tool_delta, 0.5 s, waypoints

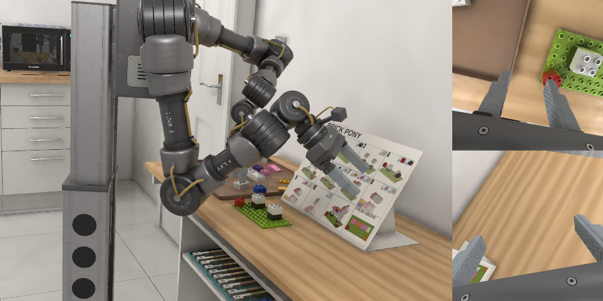R 309 315 1121, 76 63 -17, -36 19 -91, 110. L 76 481 1630, 1 100 0, 47 0 -88, 42. Base. Camera 566, 2 24 97, 100 -7 0

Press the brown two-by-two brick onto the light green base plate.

R500499499 L542383505501499492500 B500500500
